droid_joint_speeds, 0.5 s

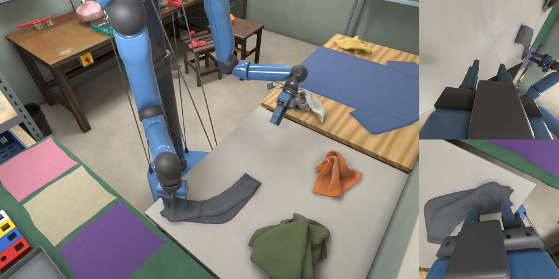R joints 33 -2 109 0 -107 27, 362 -402 204, 0 -1 -100, -87 -50 0, 48. L joints 14 4 97 46 -107 -2, 450 148 236, 0 -71 -71, 0 -71 71, 44. Torso joints 720. Base. Camera 780 -707 1047, -44 53 -72, 79 61 -3

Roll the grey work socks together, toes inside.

[-0.15, -0.08, 0.08, 0.00, 0.00, 0.15, 0.49, 0.14, 0.05, -0.06, -0.01, -0.09, -0.11, 0.53, 0.000, 0.000, -0.057, 0.000]
